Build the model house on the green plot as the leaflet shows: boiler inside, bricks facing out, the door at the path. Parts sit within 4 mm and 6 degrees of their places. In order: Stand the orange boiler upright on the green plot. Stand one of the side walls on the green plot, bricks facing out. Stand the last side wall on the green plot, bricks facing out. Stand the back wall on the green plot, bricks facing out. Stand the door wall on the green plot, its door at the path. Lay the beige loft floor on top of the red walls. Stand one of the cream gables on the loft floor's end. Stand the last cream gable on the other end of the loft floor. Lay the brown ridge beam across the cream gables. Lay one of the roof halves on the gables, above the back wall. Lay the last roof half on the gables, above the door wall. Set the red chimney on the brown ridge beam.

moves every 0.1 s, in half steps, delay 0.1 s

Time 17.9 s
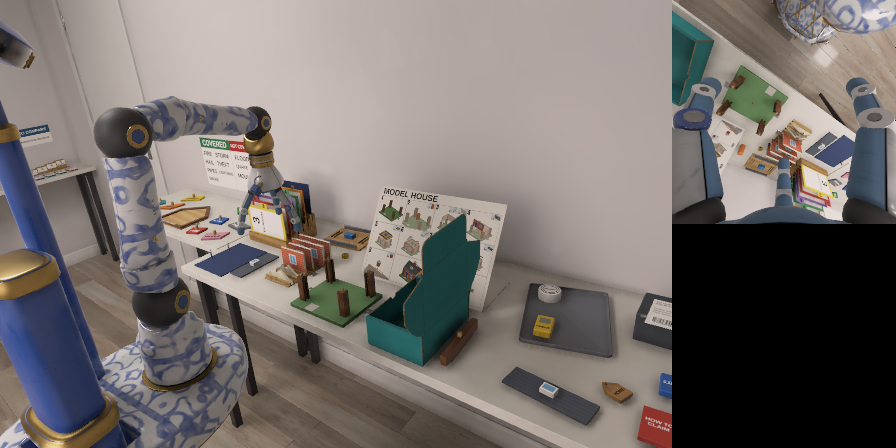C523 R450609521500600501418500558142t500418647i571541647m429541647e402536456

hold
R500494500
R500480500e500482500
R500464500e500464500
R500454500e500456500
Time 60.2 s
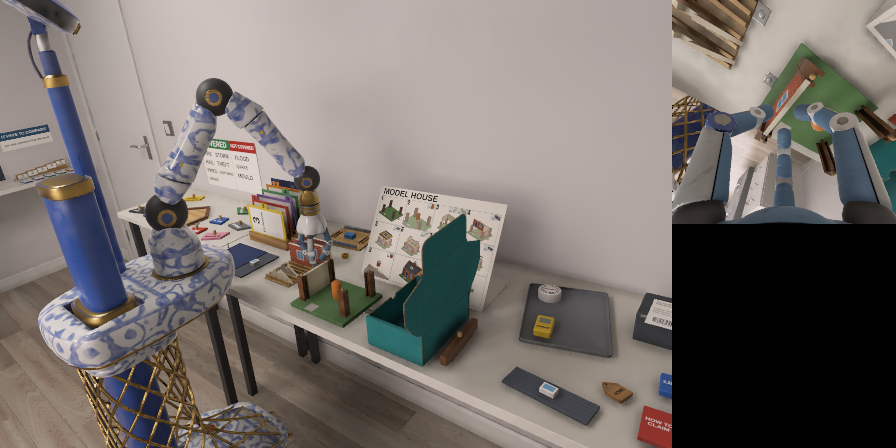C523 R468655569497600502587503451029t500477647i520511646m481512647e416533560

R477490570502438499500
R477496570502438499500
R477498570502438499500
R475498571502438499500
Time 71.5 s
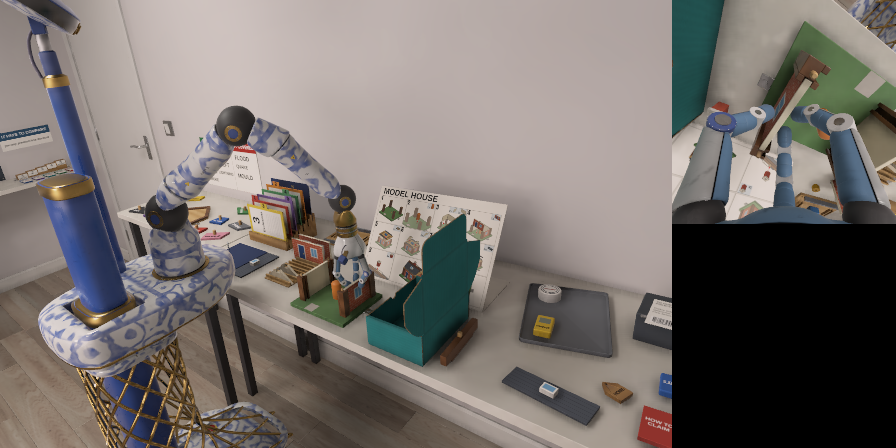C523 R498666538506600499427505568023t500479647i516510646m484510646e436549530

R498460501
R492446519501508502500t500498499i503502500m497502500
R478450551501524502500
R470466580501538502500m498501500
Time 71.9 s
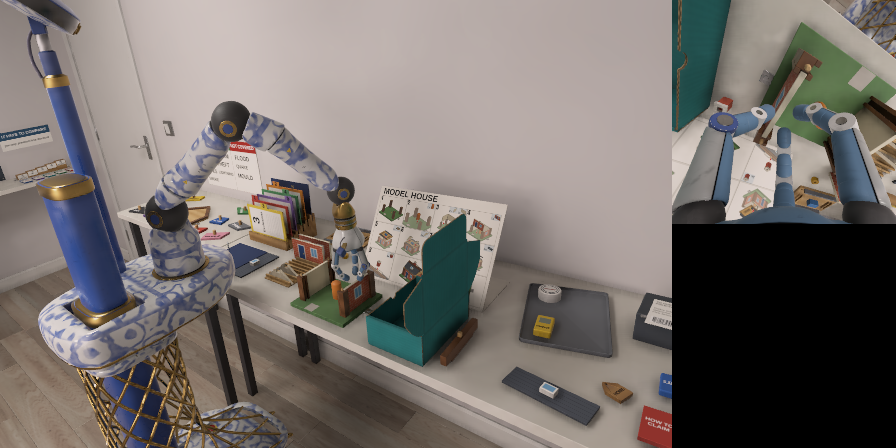C523 R496657543505600499432504573028t500478646i519511646m481511646e431543533

R464480596501548502500t500499500
R462490600502554503500
R462494603504556502500
R460496604501556502500
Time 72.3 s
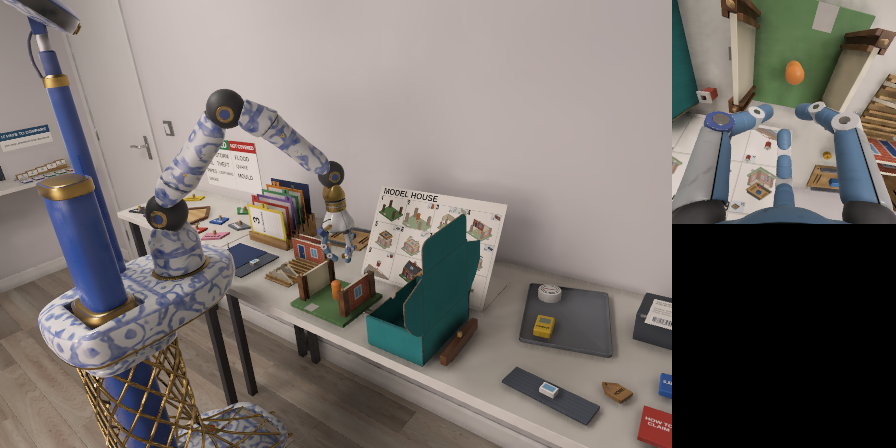C523 R488654565504600500465502594030t500477646i520512646m480512646e428539547

R460498604501554502500
R462500603501554502500
R462500600501556502500
R461502601501556502500
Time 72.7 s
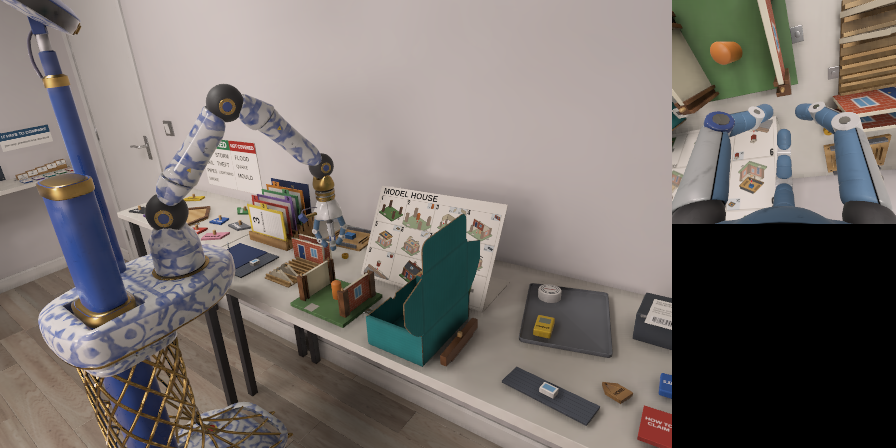C523 R480654587503600499505501600030t500477646i520512646m480512646e424538561

R462502603503556500500
R462504603503554500500
R462506603501554502500
R464512596501552502500
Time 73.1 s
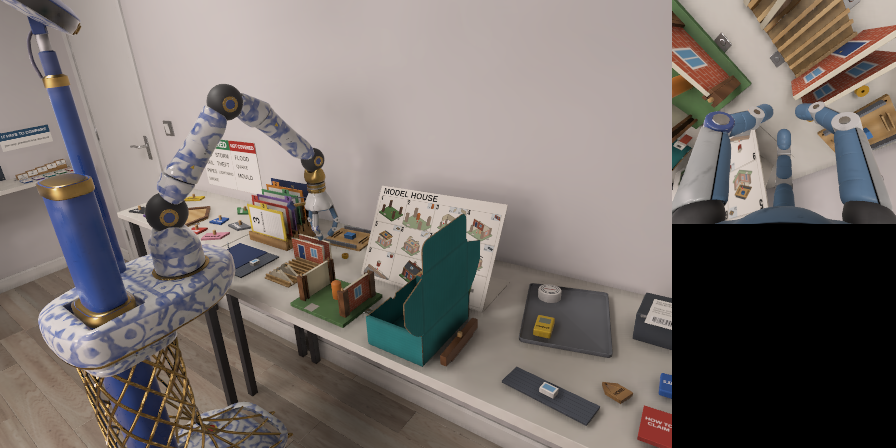C523 R472655610501600499545500589030t500477646i520512646m480512646e421540575

R467516587501548502500
R476520565501536502500
R487522537
R495516514502504499500
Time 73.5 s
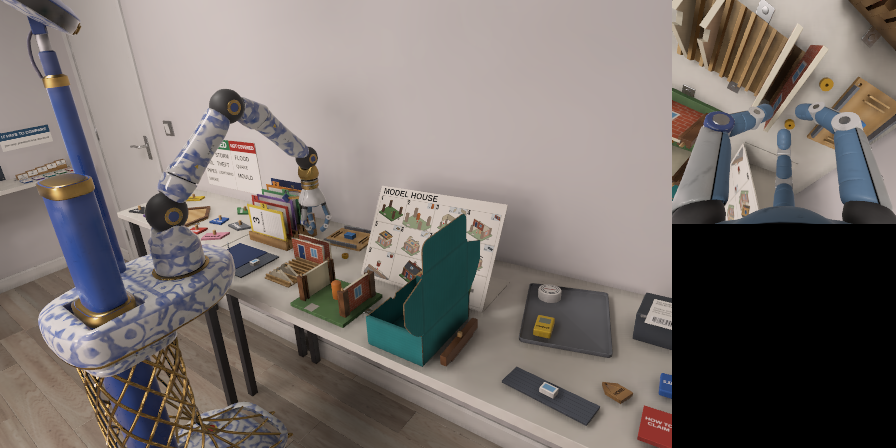C523 R467659625500600499566501575030t500477646i520512646m480512646e420545585

R498508504
hold
hold
hold
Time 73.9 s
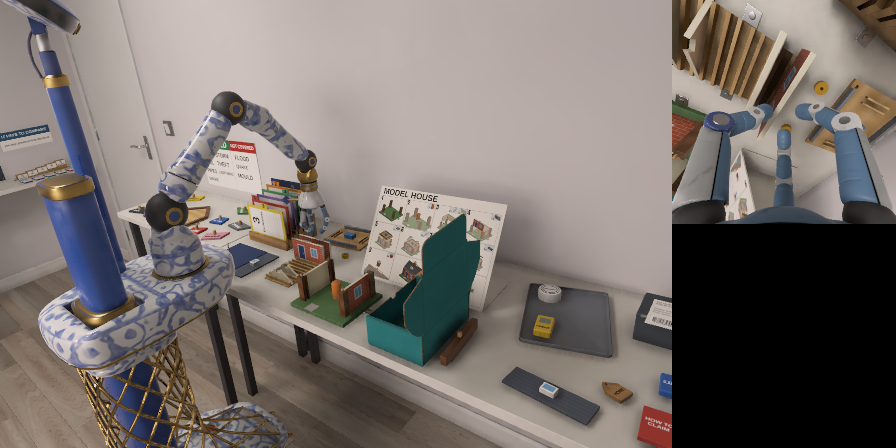C523 R467660625500600500566500575030t500477646i520512646m480512646e420545585

hold
R498518497
R495534496
R496534498
R496526498
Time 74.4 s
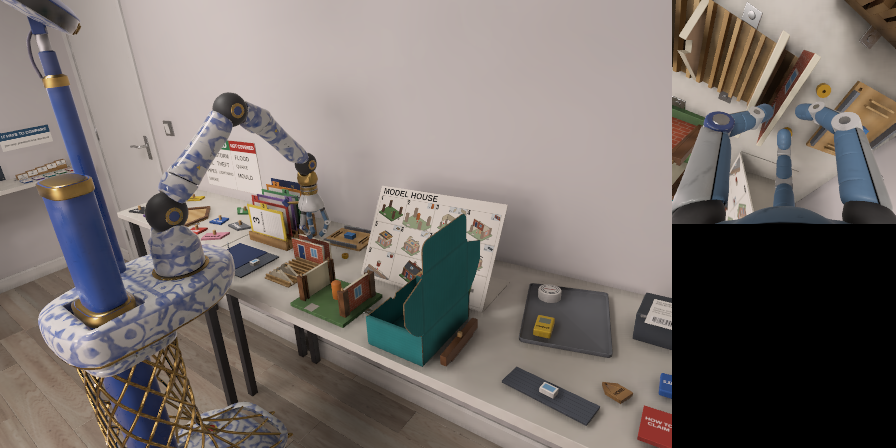C523 R466666625500600500566500575030t500477646i520512646m480512646e422547586

R499514498
R500506500
hold
Rt500502500i498499500m502499500
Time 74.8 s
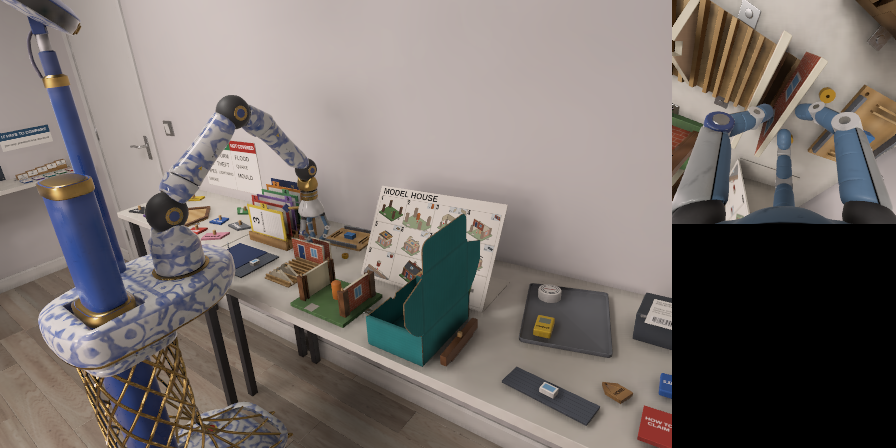C523 R466668625500600500566500575030t500477646i520512646m480512646e422548587

Rt500504500i497498500m504498500
Ri497498500
Rt500504500i496498500m504498500
Rt500504500i496498500m504498500
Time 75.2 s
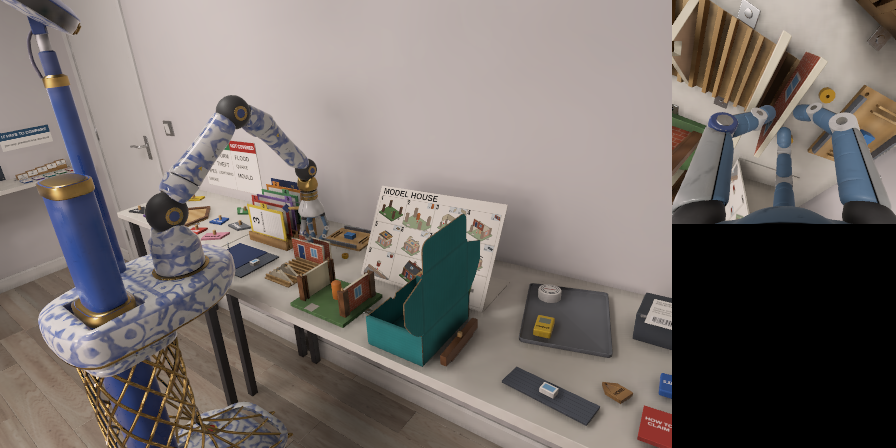C523 R466668625500600500566500575021t500482646i517510646m484509646e422548587

Rt500504500i496498500m504498500
Rt500504500i496498500m504497500
Rt500504500i496498500m504497500
Rt500504500i496498500m504497500
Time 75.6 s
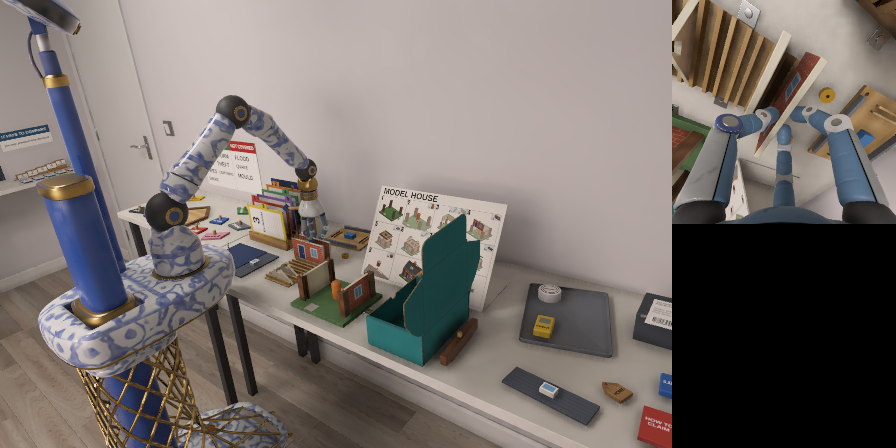C523 R466668625500600500566500575012t500486647i512508647m488507647e422548587

Rt500499500i496497500m500499500
Rt500503498i497497498m504497497
Rt500508496i492494495m510494494
Rt500514493i488492491m515491490
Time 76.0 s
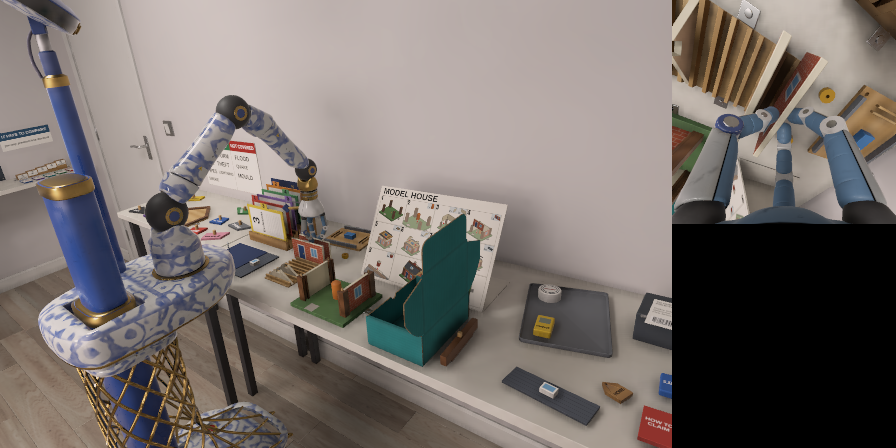C523 R466668625500600500566500575008t500486646i509506646m491506645e422548587

Rt500514493i488492492m513491492
R500496500t500514493i491492493m509491494
R500480500m507491494
R500462500i492491494m507490494
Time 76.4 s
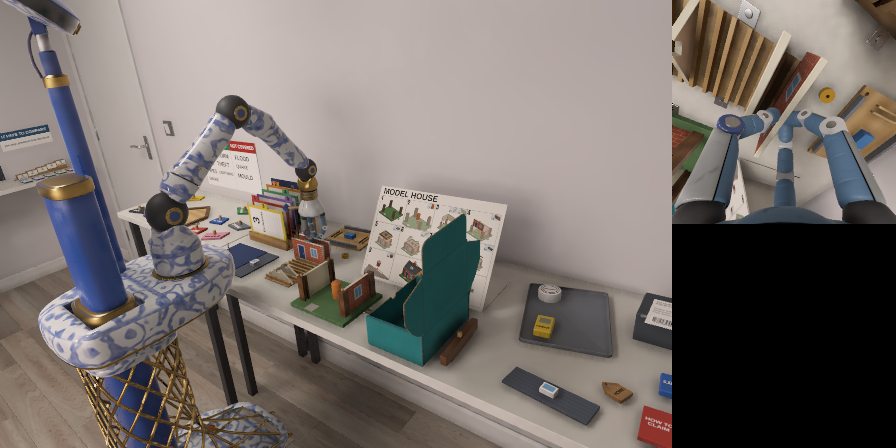C523 R466666625500600500566500575004t500487646i507506644m494506644e422548587

R500442500
R500428500t500512494i489492493m511491493
R500424500
R500430500
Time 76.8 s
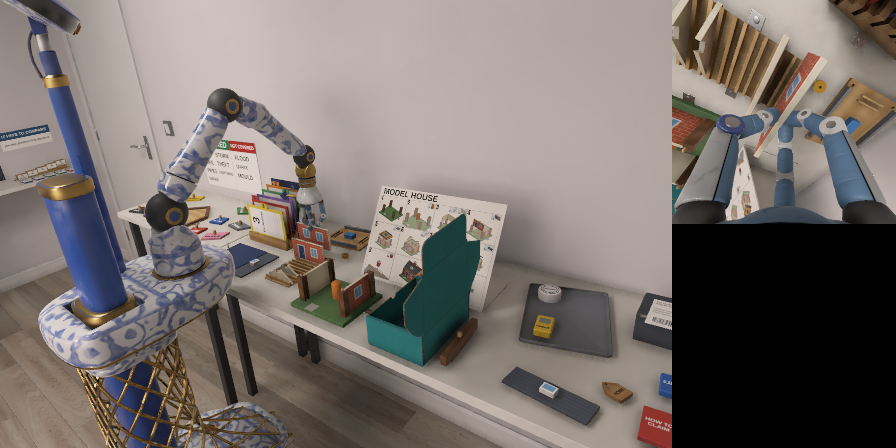C523 R466650625501600500566499575004t500487646i507506644m495506644e417541582

R501450502
R501468502
R500486500
hold
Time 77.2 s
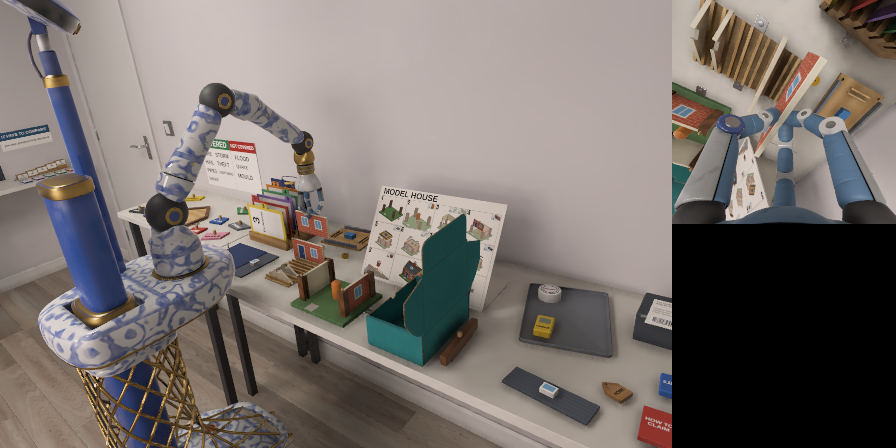C523 R466644625500600500566500575004t500487646i507506644m495506644e414538580

hold
hold
R499484488500514500500
R496470478500528500500
R494470465500544500500
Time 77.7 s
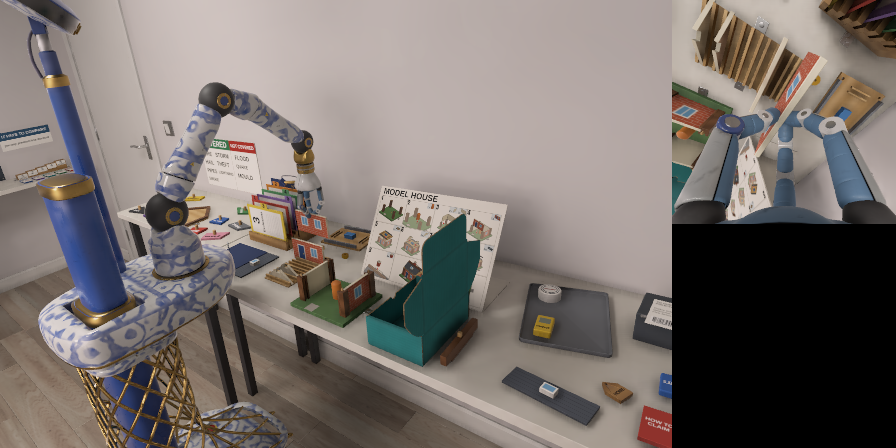C523 R465641622500600500574500568004t500487646i507506644m495506644e412536578

R496478458499556498500
R500484453500562497500
R501488452500562497500
R504490452500562497500
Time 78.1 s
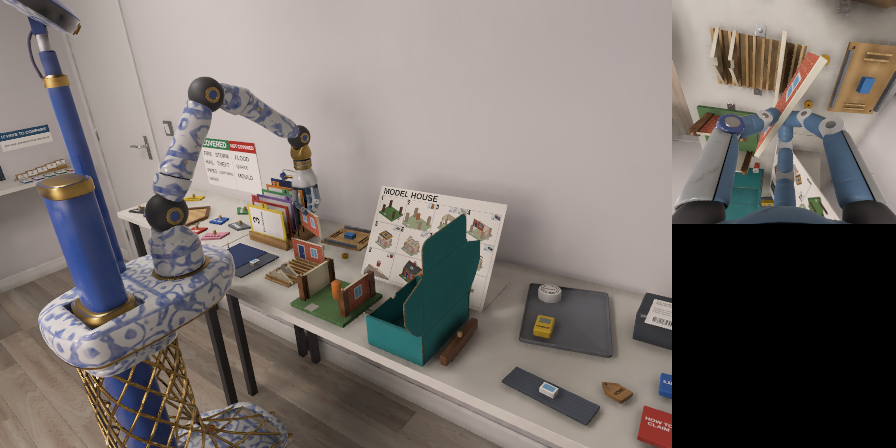C523 R465638613502600500596498530004t500487646i507506644m495506644e407532574

R507490452499562498500
R507490452500562497500
R510492453500562497500
R513494453500562497500
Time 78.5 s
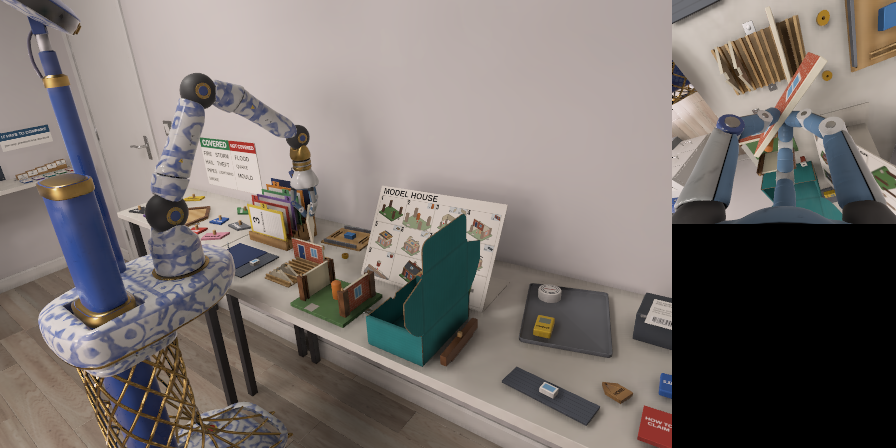C523 R466636604503600500599497489004t500487646i507506644m495506644e404530571

R515494454500562497500
R515494454500562497500
R517494452501562494500
R518496454501562494500
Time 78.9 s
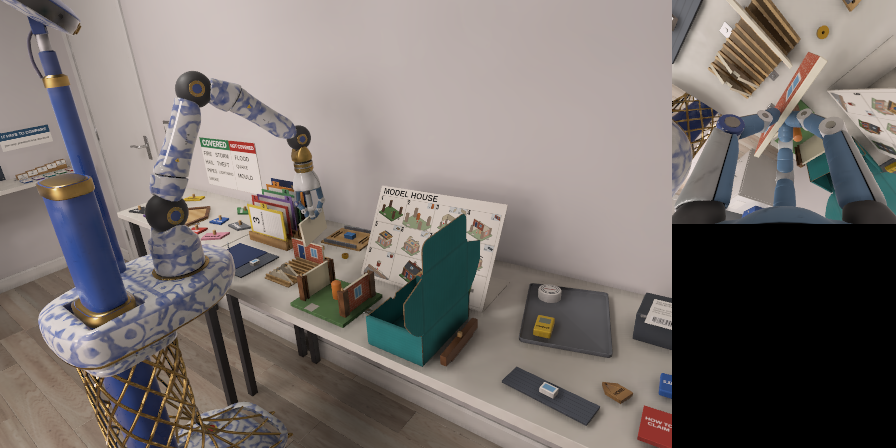C523 R469635593505600499583496445004t500487646i507506644m495506644e403528569

R519496456502562496500
R522496456503562498500
R525496456502560496500
R525496456502560496500
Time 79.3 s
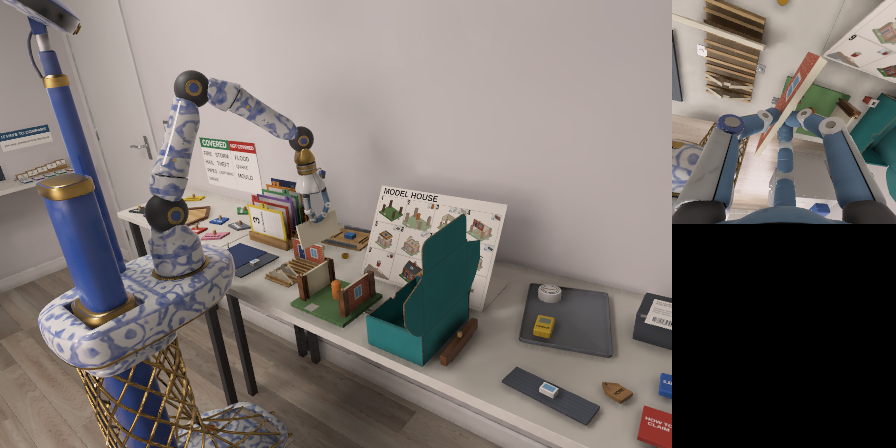C523 R474634583507600499549496413004t500487646i507506644m495506644e403528569

R525498459504562495500
R527498460504562495500
R530498460504562495500
R531500462504562495500
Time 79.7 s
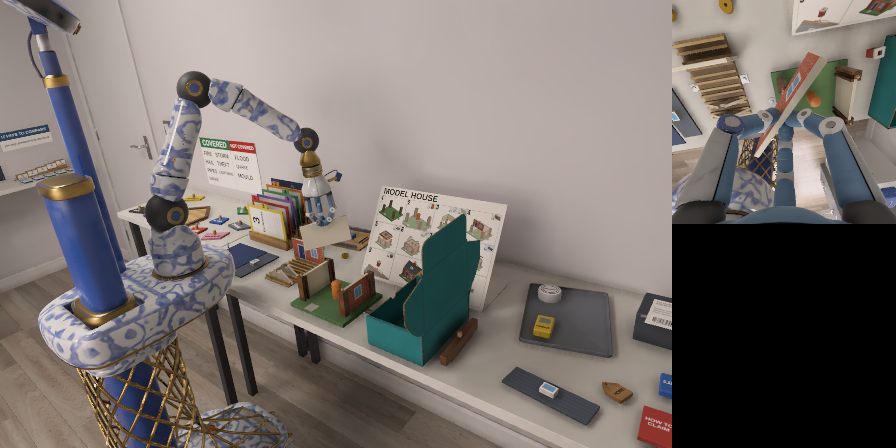C523 R479634574509600498505498400004t500487646i507506644m495506644e406530570

R533502463505560496500
R535504467505560496500
R536506468504560495500
R532510473505556494500
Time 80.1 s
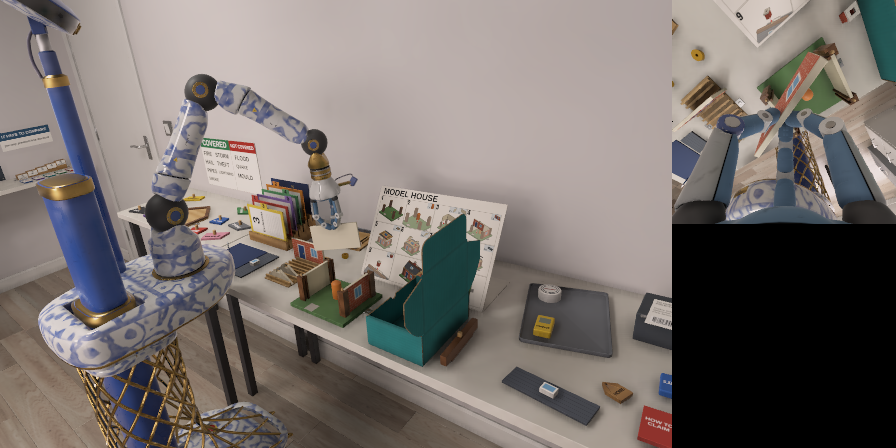C523 R487635566510599497459502409004t500487646i507506644m495506644e411533572

R527514480505546496500
R519518486503530498500
R511518492500514497500
R505512496
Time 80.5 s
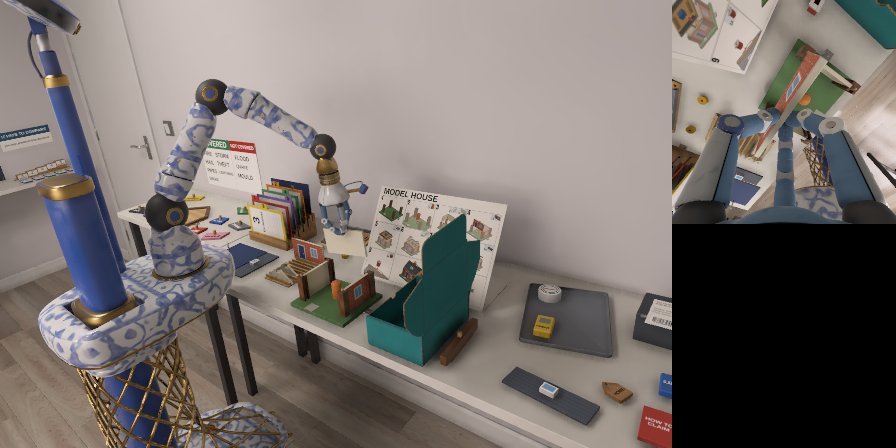C523 R492639562511599497434506425004t500487646i507506644m495506644e415536574

R502504499500500500500
hold
hold
R495510504500500497500
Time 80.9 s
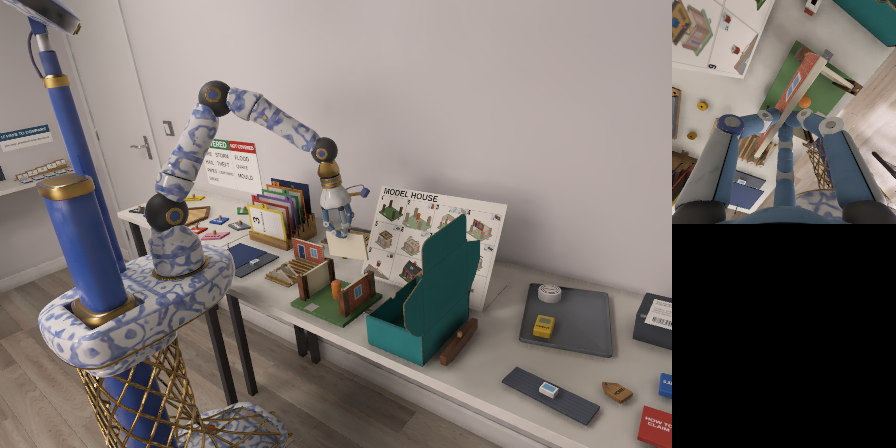C523 R493639562511599497434506425004t500487646i507506644m495506644e416537574

R491522504
R492520503502500499500
R498514501
R500512500
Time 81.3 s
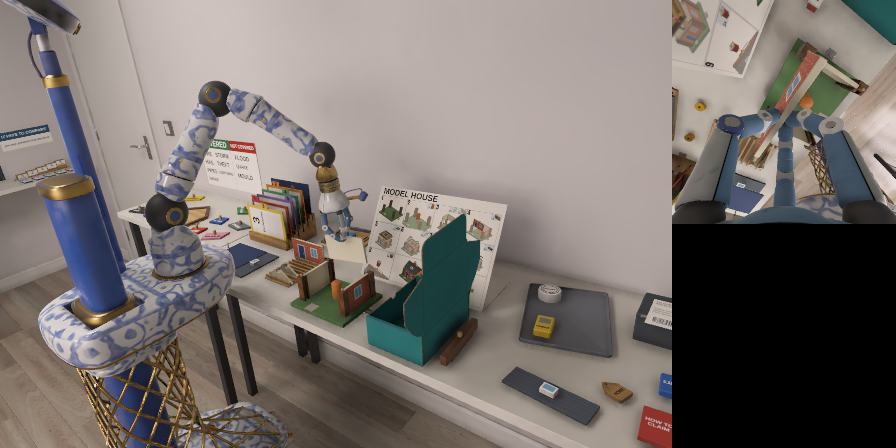C523 R491643563513599498434507425004t500487646i507506644m495506644e416537575

R498514501
R495508504
R495504504
R500508500504500505500
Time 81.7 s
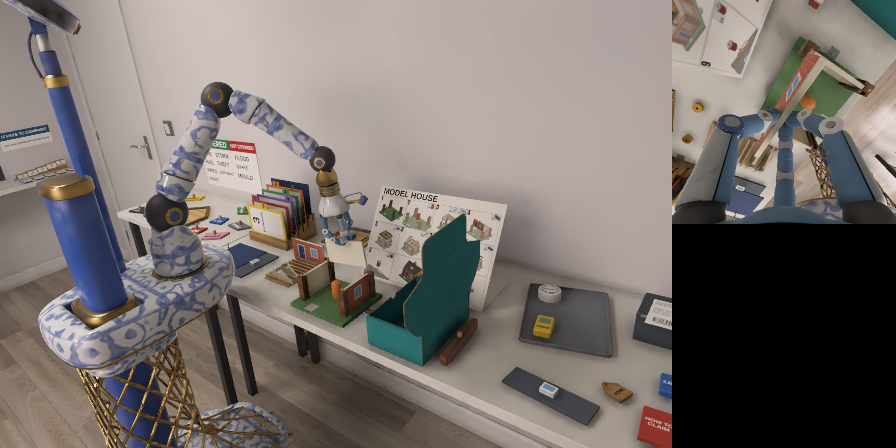C523 R491645563513599498434507425004t500487646i507506644m495506644e417537575

R506514495509500508500
R510516493510500510500
R508514491509500508500
R505510494506498505500i490492493m510490492
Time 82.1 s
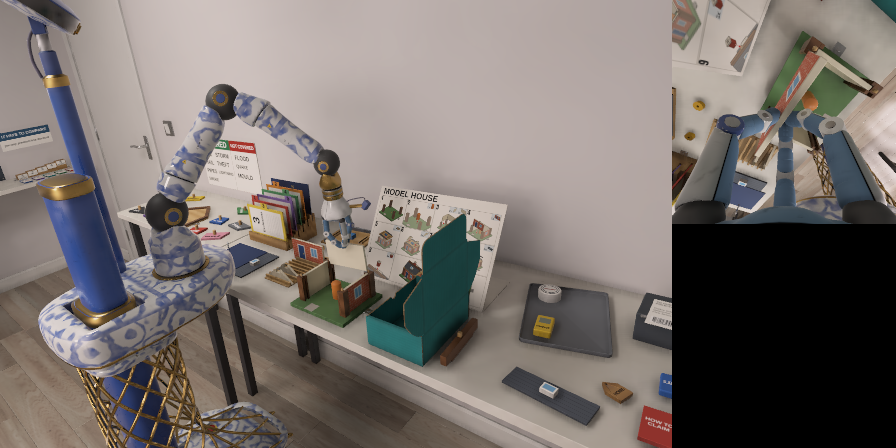C523 R492649562506600504434507426004t500487646i507506644m495506644e423540573

hold
R500498500500500500500m510492492
hold
hold
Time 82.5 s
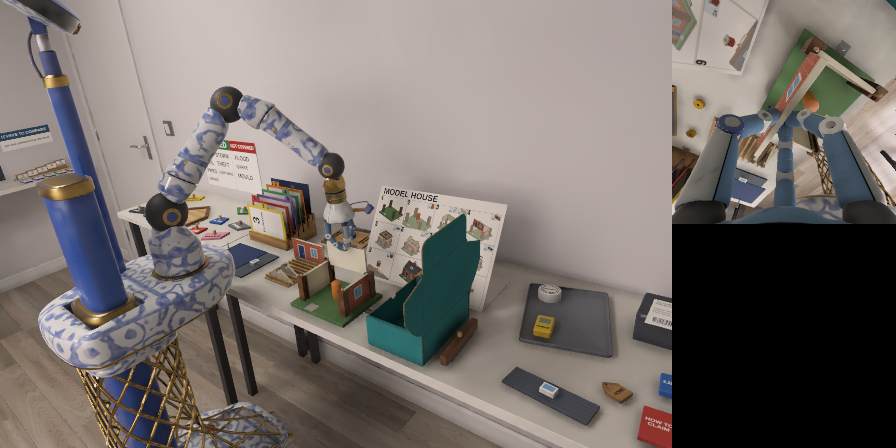C523 R492649562505600505434507425004t500487646i507506644m495505644e423541572

R500526497501500502500
R502552496504500502500
R502568496
R499568498501500502500
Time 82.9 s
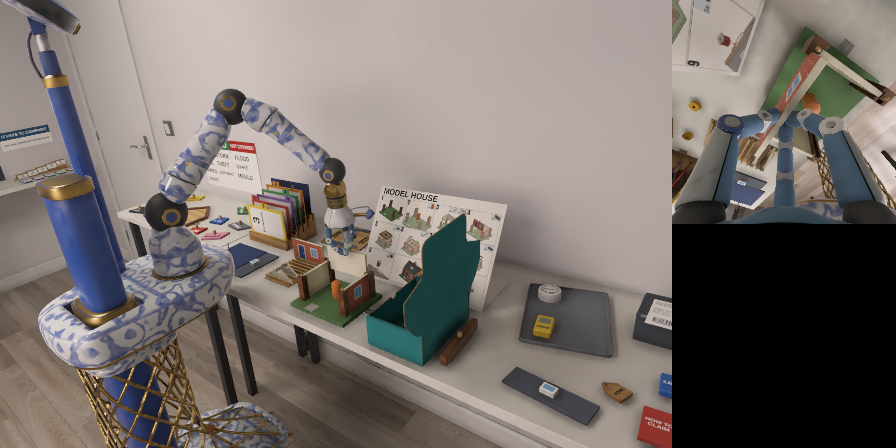C523 R493656562504600507434508425004t500487646i507506644m495506644e429545572

R497554500
R500534500
R500516500
hold
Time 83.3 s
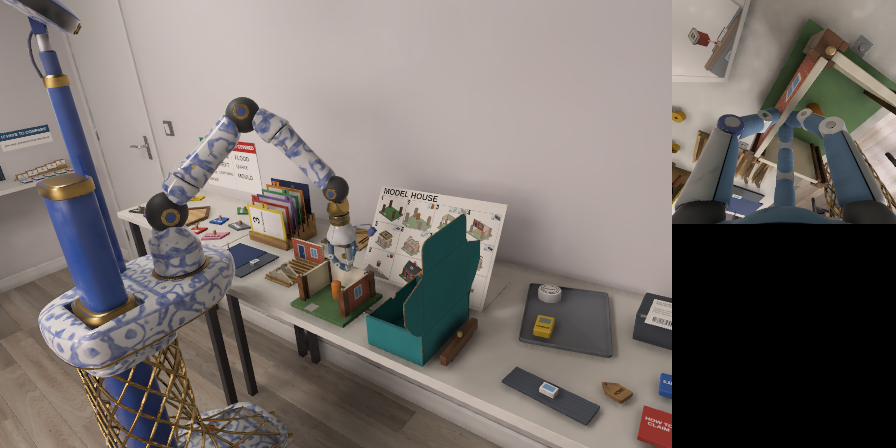C523 R493667562504600507434508426003t500487646i506506644m495506644e433549572

hold
Rt500507497i495496497m505496497
Rt500500501i499500500m501500500
Rt500499500i501500500m499500500
Rt500498500i502501500m499501500
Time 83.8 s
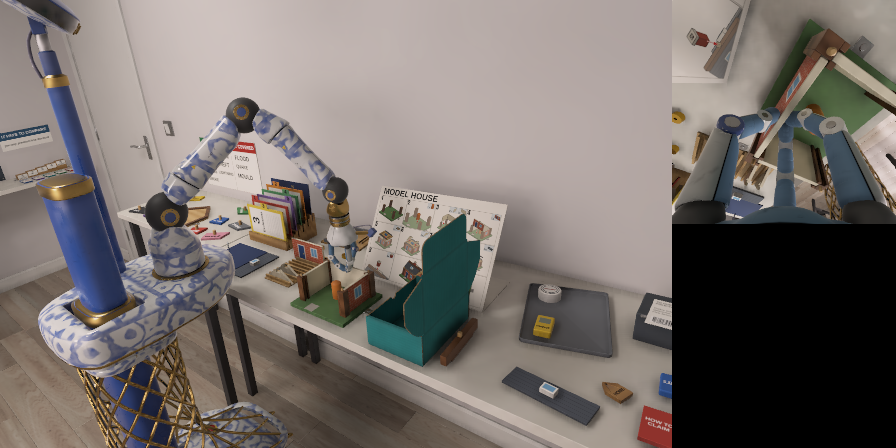C523 R493667562504600507434508426007t500485647i508506645m494506644e433549572

Rt500498499m498501500
Rt500498499i502501500m498501500
Rt500494500i506503501m492503501
Rt500496500i508503502m491503502
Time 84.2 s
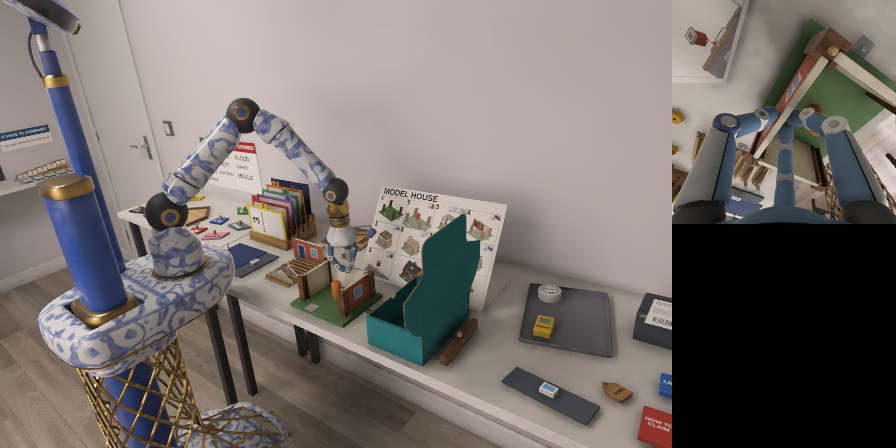C523 R493667562504600507434508426015t500481646i511508645m489508645e433550572

Rm492503502
Ri505502501m495502501
R499486498m497501501
R498460497
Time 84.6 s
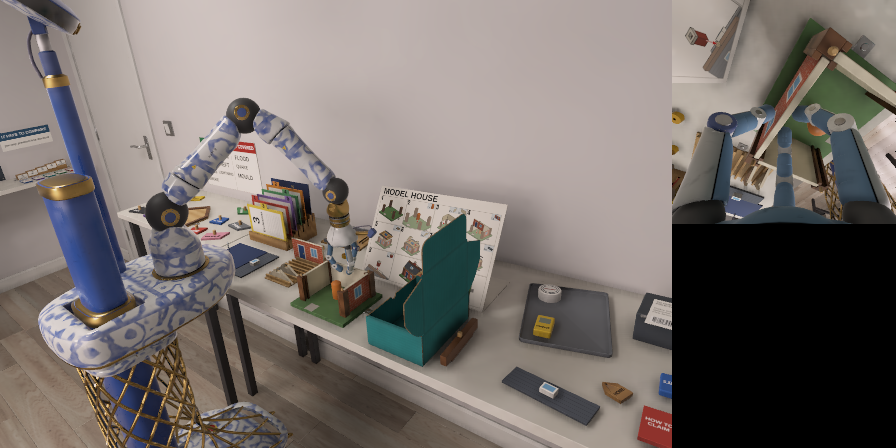C523 R493666562504600507434508426024t500479646i517510646m483511646e432549572

R494446505500488500500t500498500i503501500m497501500
R489450518499466498500e470468490
R482464533498448497500e471470492
R479478538496440498500e475478496
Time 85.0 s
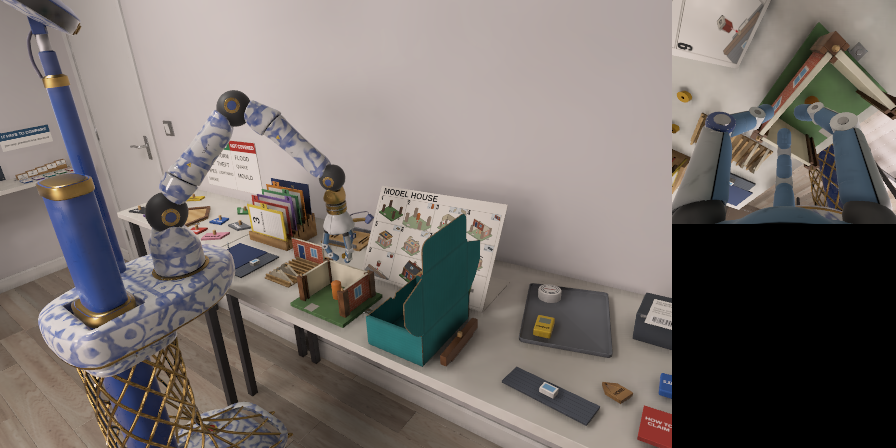C523 R490656565504600507452508413029t500478646i519511646m481511646e426542571

R475488541496436498500
R475494541496434498500
R475496541497434500500
R477496542499436498500
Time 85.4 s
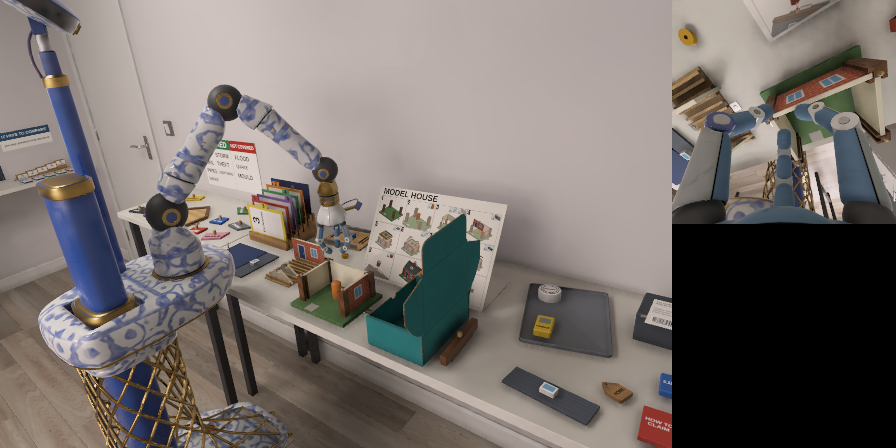C523 R484654575503600505505505400029t500477646i520511646m480512646e422539571

R477496542499436498500
R474498542497434500500
R474498542497434500500
R475498544499436498500
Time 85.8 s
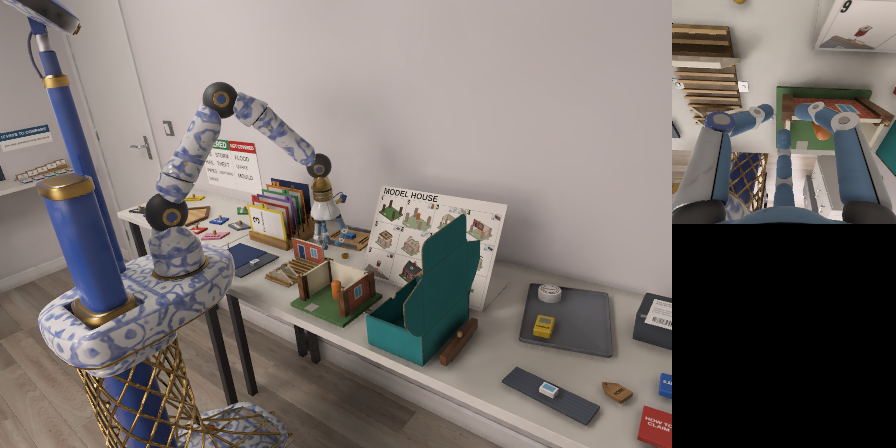C523 R479654584502600504552502415029t500477646i520511646m480512646e419537571

R477500542499436498500
R475500541497436500500
R475500541497436500500
R474500542499436498500
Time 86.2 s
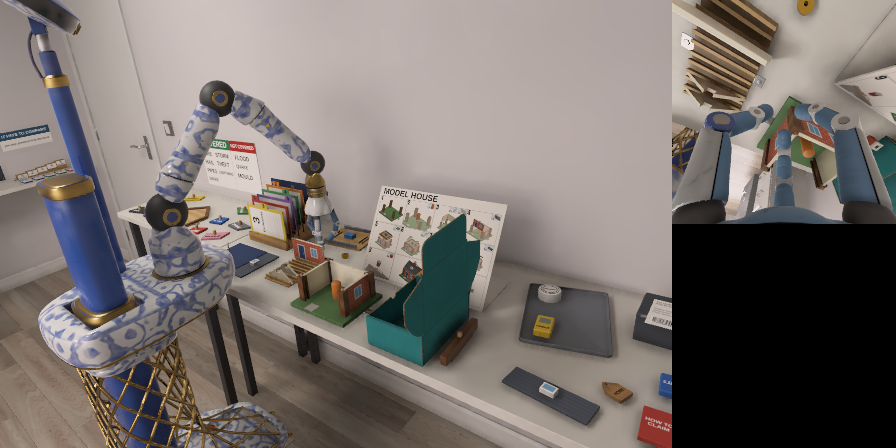C523 R475654593502600503583500444029t500477646i520511646m480512646e417536572

R474502542500434500500
R475502541498434501500
R477502542498436501500
R475504544498436501500
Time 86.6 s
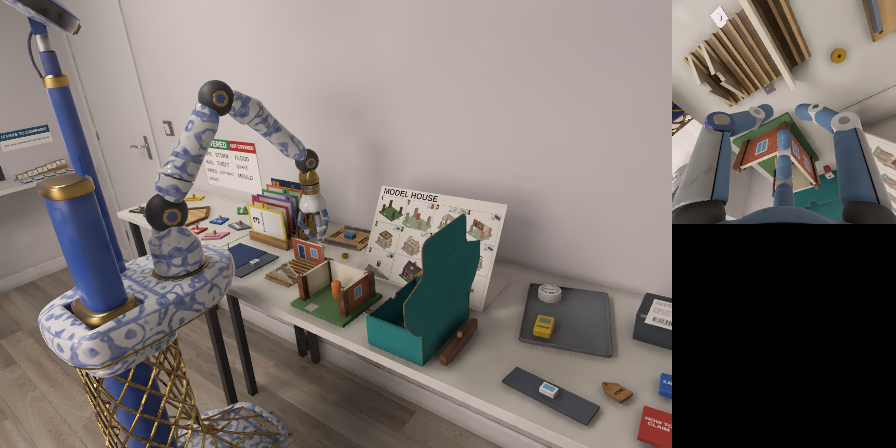C523 R469654603501600502600499496029t500477646i520511646m480512646e416536573

R474504542498436501500
R475504541500436500500
R477506542500436500500
R477508542498434501500
